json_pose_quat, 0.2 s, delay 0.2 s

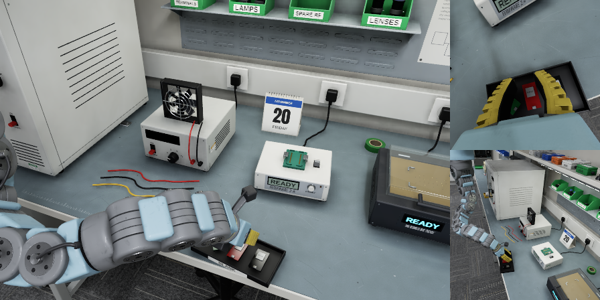R 599 232 40, 11 62 -78, 98 -18 0, 37. Base. Camera 767 -290 672, -31 75 -58, 93 37 0
{"arm": {"position": [0.599, 0.232, 0.040], "rotation": [0.213, -0.724, -0.605, -0.254], "gripper": 0.037}, "base": [0.000, 0.000, 0.000]}

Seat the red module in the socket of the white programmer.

{"arm": {"position": [0.600, 0.232, 0.041], "rotation": [0.214, -0.715, -0.618, -0.248], "gripper": 0.036}}
